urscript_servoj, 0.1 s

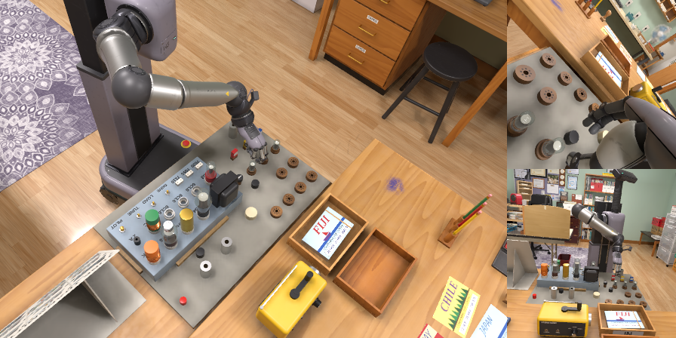R joints 118 46 48 117 -122 -65 102, 508 -151 114, -1 -1 -100, 93 -36 0, 35, tips 13 15 104, 20 63 105, 5 63 105, -9 34 55. Torso joints 686. Base. Camera 733 -843 1089, -17 54 -82, 89 44 11
servoj([2.0551, 0.7974, 0.8392, 2.0406, -2.1352, -1.1394, 1.7730])
rq_move(145)
set_thumb([0.013, 0.015, 0.104])
set_index([0.020, 0.063, 0.105])
set_middle([0.005, 0.063, 0.105])
set_ring([-0.009, 0.034, 0.055])
set_torso([0.686])
set_base([0.000, 0.000, 0.0000])

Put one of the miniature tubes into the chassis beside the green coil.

servoj([2.0018, 0.7858, 0.8246, 2.0242, -2.1992, -1.0939, 1.8021])
